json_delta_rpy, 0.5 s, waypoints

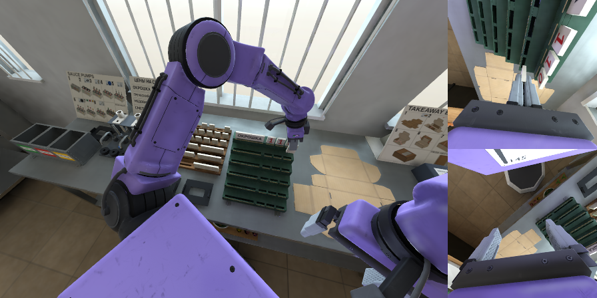R 258 -75 381, 0 0 -100, 0 100 0, 94. L 584 114 227, 14 -24 -96, 86 52 -1, 7. Base. Head 43 51. Camera 106 52 694, 46 43 -78, 68 -73 0

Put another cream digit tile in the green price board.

{"right": {"position": {"x": -0.4, "y": 0.2, "z": 0.1}}, "left": {"position": {"x": -0.8, "y": -1.5, "z": -24.4}, "rotation": {"roll": -0.1, "pitch": -0.2, "yaw": -0.2}, "grip": 0.00}, "base": {"forward": 0.0, "left": 0.0, "turn_left": -0.1}}
